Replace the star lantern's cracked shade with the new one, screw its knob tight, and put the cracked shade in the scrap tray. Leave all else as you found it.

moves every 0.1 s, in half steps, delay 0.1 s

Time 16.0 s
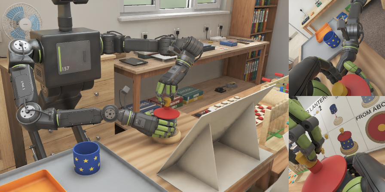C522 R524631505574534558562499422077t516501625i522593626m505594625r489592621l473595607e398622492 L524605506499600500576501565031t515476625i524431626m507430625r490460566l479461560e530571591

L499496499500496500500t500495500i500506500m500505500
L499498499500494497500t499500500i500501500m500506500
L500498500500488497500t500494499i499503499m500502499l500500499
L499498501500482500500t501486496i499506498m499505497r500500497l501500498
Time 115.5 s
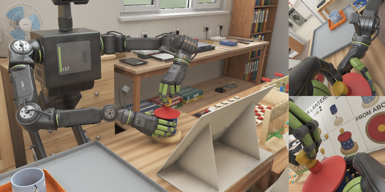C522 R524631505574534558562499422077t515502624i521593626m504594625r488592621l473592608e398622491 L525605506501600499570500571023t516472624i524434625m506434625r490458556l478458551e531570594

hold
hold
Lt499485496r500499500
L499496501t500493498i499504499m500504499
Lt500501500i500499500m500499500r500501500
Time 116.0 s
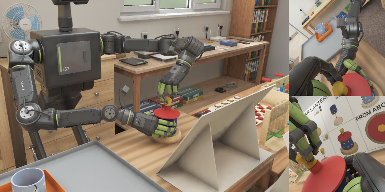C522 R524631505574534558562499422077t515502624i521593626m504594625r488592621l473592608e398622491 L525605506500600499576500565023t516472624i524433625m506434625r490457556l478458551e530571591

L499496501500492500500t500502500i500498500m500498500r500501500
L499496501500484500500t500504500i500496500m500496500
L499498501501472501500t500506500i500495500m500495500r500501502l500501502
L497498500501456501500t499505501r500501504l500501503
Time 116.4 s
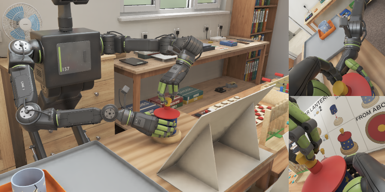C522 R524631505574534558562499422077t515502624i521593626m504594625r488592621l473592608e398622491 L525605506500600499568500573032t516476624i524429625m506429625r490459557l478459551e531571595

L496498499501436499500t499503500i500499500l501502506
L497498500501418499500t499501500r500501506l500500504e508472553
L496498502500412500500l500500502
L494498500499414501500r500500504l500500502
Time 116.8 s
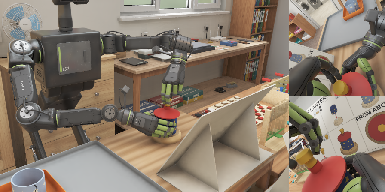C522 R524631505574534558562499422077t515502624i521593626m504594625r488592621l473592608e397622491 L525605506501600500518499598037t515479624i524427625m506427625r490460563l478460556e533566605

L496498499499416501500r500500502
L496498499500414500500r500500502e492462490
L496498499500412500500l501500501
L496496499501406501500l501500501e484462456
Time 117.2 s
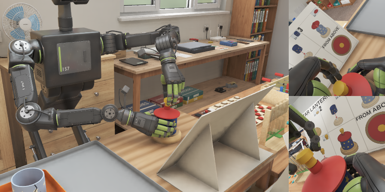C522 R524631505574534558562499422077t515502624i521593626m504594625r488592621l473592608e397622491 L525605506500600500455500590037t515479624i524427625m506427625r490460566l478460558e532559604

L497498500501396501500
L496498499501390499500l500501501
L499498499503390500500e461478406
L499498499503390500500
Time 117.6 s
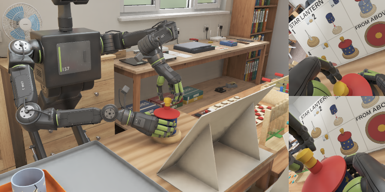C522 R524631505574534558562499422077t515502624i521593626m504594625r488592621l473592608e398622491 L525606506499600500405500530037t515479624i524427625m506427626r490460566l478461559e525553588

L497498500503390500500e448490405
L493502502504388501500e434476406
L494498500503388500500e425472410
L496494499501394499500
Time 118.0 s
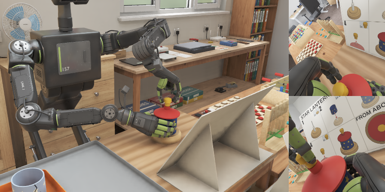C522 R524631505574534558562499422077t515502624i521593626m504594625r488592621l473592608e398622491 L525606506500600500414500449037t515479624i524427625m506427626r490460566l478461559e512548569

L497496500503402500500e445528429
L497502503501416501500e444516439
L496498502500452500500
L497494500
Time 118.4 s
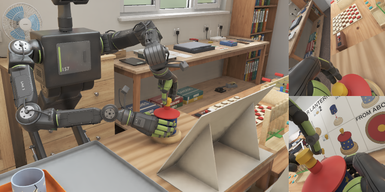C522 R524631505574533558562499422077t515502624i521593626m504594625r488592621l473592608e398622491 L525605506500600500456500410037t515479624i524427625m506427625r490460566l478461559e502551558

L500498503500498500500
hold
hold
L497500500t500493500i500507500m500508500
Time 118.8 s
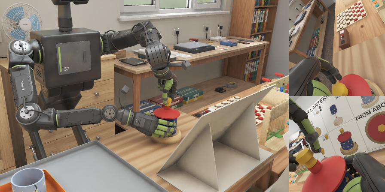C522 R524631505574533558562499422077t515502624i521593626m504594625r488592621l473592608e398622491 L525605506500600500457500410037t515479624i524427625m506427625r490460566l478461559e502552557

Ri499483500m499492500r501495501l501500500 L496498499500502500500t500498500i500501500m500502500
L497498500500504500500t500492498i499504499m500504498r500499498l501499499
L499498501500506500500t500496500i500505500m500506500r500499500l501500500
Rr500496500l499499500 L499498501500510500500t500501500i500504500m500504500
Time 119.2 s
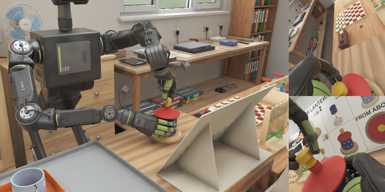C522 R524631505574533558562499422077t515502624i521593626m504594625r488592622l474592608e398622491 L525606506500600500455500411026t515474624i523433625m506433625r490459565l479461559e502551557

L497498503500516500500i500499500m500499500r500500501
L496498502500526500500t500494498i500501499m500501498r500500499l500500499
L497498500500540500500t501485496i499505498m500504498r500500497l500500498e511476521
L499498501499568499500t501482496i499508498m499508498l501500497
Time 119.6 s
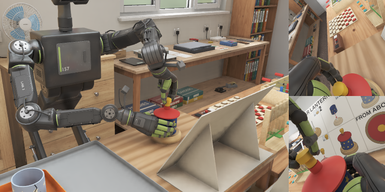C522 R524631505574533558562499422077t515502624i521593626m504594625r488592621l473591608e398622491 L525606506500600501438500422024t516473623i524433625m506434624r490459565l479461558e504548561

L500496503497594500500t501485496i499508498r500500497e534452561
L500496503499606501500t501485496i499509498r500500497l501499497
L499498501500608500500m500508497r500500497
L499498501497610500500m500507497r500500497l500500498e547482585
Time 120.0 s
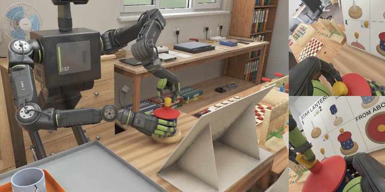C522 R524631505574534558562499422077t515502624i521593626m504594625r488592621l473591608e398622491 L525606506500600501401500487023t516472624i523434625m506435625r490460561l479460555e513539576

L499496501497608500500t500484496r500500497l500500498
L497496500499608501500
L499498499499610501500r500499497l500499498e546526587
L499498499497602500500
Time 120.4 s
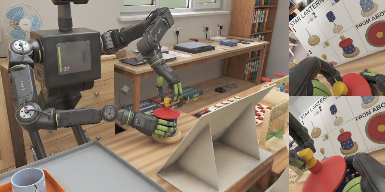C522 R524631505574534558562499422077t515502624i521593626m504594625r488592621l473591608e397622491 L525606506500600501423499564023t516472624i523434625m506435624r490459558l479460552e523541595

L499496501497592500500
L499496501499586499500r499499499l500499499
L499498499499582499500
L499496499499580501500
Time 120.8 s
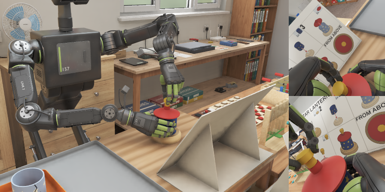C522 R524631505574534558562499422077t515502624i521593626m504594625r488592621l473591608e397622491 L525606506501600500479500598023t516472624i523434625m506435624r490458556l478459551e530550605

L500496500500580500500t499484496r500498499e520574499
L500496500499582499500e517590481
L500496500499588499500e507588463
L500498500500598500500e492568434
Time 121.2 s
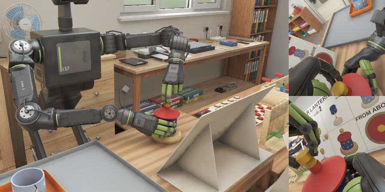C522 R524631505574534558562499422077t515502624i521593626m504594625r488592621l473591608e397622491 L525606506500600500540500592023t516472624i524434625m506435625r490457556l478459551e533567602

L499498501500596500500
L497498500500560500500
L496498502500520500500
hold
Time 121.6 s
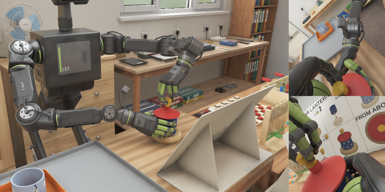C522 R524631505574534558562499422077t515502624i521593626m504594625r488592621l473591608e397622491 L525606506500600499576501565023t515471624i524434625m506434625r490457556l478459551e530572591

hold
R497506500 Lt500489497i499506498m500506498
L499498501501498499500t500497499i500502499m500502499
R497508500 L499498501501492499500t500501500i500499500m500499500
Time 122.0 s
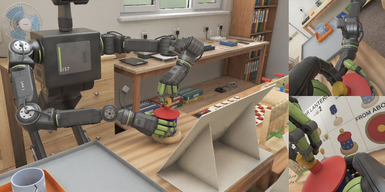C522 R524631505574534558562499422077t515502624i521593626m504594625r488592621l473591608e397622491 L525606506500600500576500565024t515472624i524433625m506434625r490457556l478459551e530572591

R497510500 L499498501500486500500t500503500i500497500m500497500
L497498500500474500500t500506500i500495500m500495500
R497512500 L497498500500458500500t501507500i500494500m500494500r500501502l501502503
L500498500500436500500t501504500i500497500m501497500r500502506l500502505
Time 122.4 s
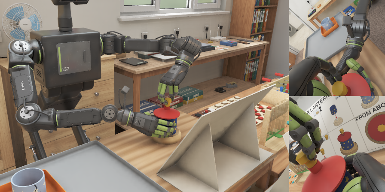C522 R524631505574533558562499422077t516502624i521593626m504594625r488592621l473591608e397622491 L525606506500600500561500579035t515478624i524428625m506428625r490457556l478459551e532571596

L500498500500418500500r500502504l500501504e510476555
L497496500500412500500i500501500r500502506l500500502
L494496500500414500500r500501505l501500502
L496498499500412500500
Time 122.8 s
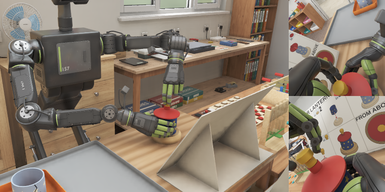C522 R524631505574533558562499422077t516502624i521593626m504594625r488592621l473591608e397622491 L525606506500600500503499600037t515479624i524427625m507427625r490460564l478460556e533566605

L497498500500410500500r500500502l500500502e497486489
L497498500500408500500l500500502
L499498499500404500500r500500501
L497498497501396499500
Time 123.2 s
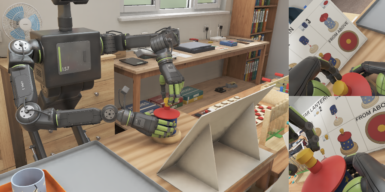C522 R524631505574533558562499422077t516502624i521593626m504594625r488592621l473591608e397622491 L525606506500600500438500578037t515479624i524427625m507427625r490460566l478461558e532562600

L497498497503396500500l501500501e471478415
L499498499503394500500e464474414
L497498500503394500500l500500501
L496500502503394500500e449474411
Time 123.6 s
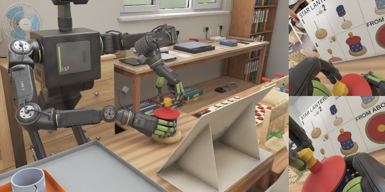C522 R524631505574533558562499422077t516502624i521593626m504594625r488592621l473591608e398622491 L525605506500600499401500511037t515479624i524427625m507427625r490460566l479461559e524558582

L496502502503396500500e436454416
L497498500503394500500e425450419
L497496500503396500500e429480423
Rt495530498m501492500r500495500l499501500 L497494500501400499500e441512431
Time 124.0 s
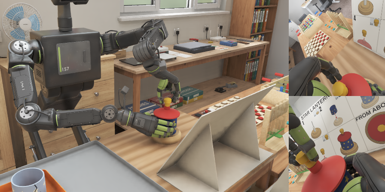C522 R524631505574533558562499422077t516502624i521593626m504594625r488592621l473591608e398622491 L525606506500600500423500436037t515479624i524427625m507427625r490460566l478461560e510550565

L499498501500424500500e455516449
L499500501500450500500e460502464
L500498503500462500500e463498469
L500498503500464500500e460500467
